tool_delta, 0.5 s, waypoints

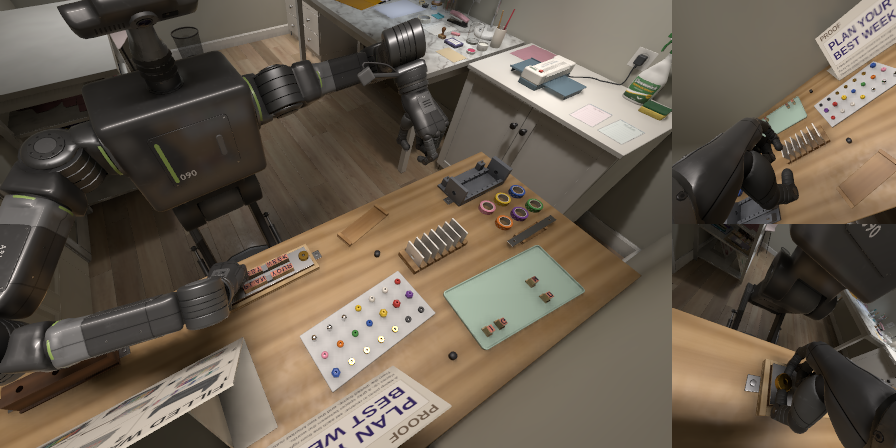R -251 674 290, 0 100 0, -17 0 99, 10, tips 18 29 106, 18 63 107, 6 45 64, -10 42 57, -21 41 52. L 173 454 520, 0 100 -1, -55 0 84, 17, tips 17 -24 107, 17 -69 107, 6 -44 74, -10 -40 66, -21 -39 59. Base. Camera 694, 0 81 59, 100 0 0

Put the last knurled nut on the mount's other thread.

R501500501499500535498t499500500i500499500m500500500r501499501l501500500 L500500500500500500501t499500500i500500500m500500500r500501499l500500500 B500500500
